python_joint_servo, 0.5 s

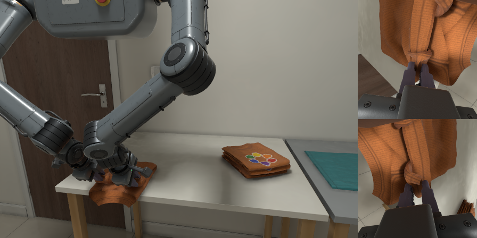R joints -47 13 -63 82 63 2 -70, -19 -70 49, 66 0 -75, 75 0 66, 19. L joints -47 13 -63 83 63 1 -71, -11 69 49, 66 0 -75, -75 0 -66, 13. Torso joints 616. Base. Camera -704 -383 467, 94 20 -26, 21 -98 -2
right.servo_j([-0.829, 0.226, -1.107, 1.437, 1.102, 0.037, -1.225])
right.gripper.move(0.019)
left.servo_j([-0.819, 0.223, -1.104, 1.448, 1.099, 0.023, -1.241])
left.gripper.move(0.013)
torso.move(0.616)
base.move(0.000, 0.000, 0.000)

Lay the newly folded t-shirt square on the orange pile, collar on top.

right.servo_j([-0.830, 0.241, -1.110, 1.484, 1.104, 0.015, -1.251])
right.gripper.move(0.045)
left.servo_j([-0.821, 0.239, -1.106, 1.493, 1.100, 0.004, -1.265])
left.gripper.move(0.045)
